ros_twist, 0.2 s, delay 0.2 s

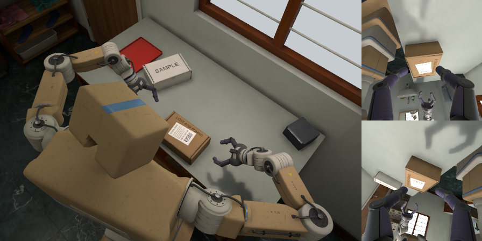R 353 -230 169, 21 67 -71, -96 2 -27, 60, tips 0 -39 146, 0 38 147. L 437 145 170, -7 -57 -82, 96 -27 11, 59, tips 0 38 146, 0 -38 147. Base. Camera -177 -262 1227, 48 20 -85, 42 -91 2

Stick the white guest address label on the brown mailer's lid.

finished: true
